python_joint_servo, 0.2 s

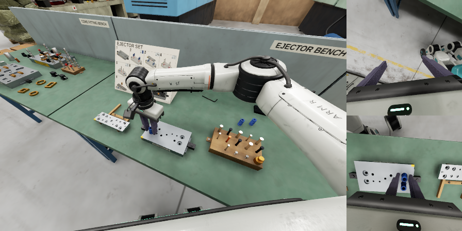R joints 90 1 -98 75 -88 81 -70, 461 57 48, 1 1 -100, 57 82 1, 32. L joints 52 124 -45 114 113 -92 -1, 229 531 225, 0 0 -100, 0 -100 0, 128. Torso joints 329. Base. Head -7 49. Camera 148 -9 495, 65 -8 -75, -12 -99 0
right.servo_j([1.566, 0.016, -1.715, 1.316, -1.545, 1.420, -1.230])
right.gripper.move(0.032)
left.servo_j([0.910, 2.170, -0.786, 1.995, 1.979, -1.609, -0.022])
left.gripper.move(0.128)
torso.move(0.329)
base.move(0.000, 0.000, 0.000)
head.move(-0.119, 0.851)

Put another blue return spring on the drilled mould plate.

right.servo_j([1.607, 0.025, -1.685, 1.331, -1.514, 1.460, -1.228])
right.gripper.move(0.044)
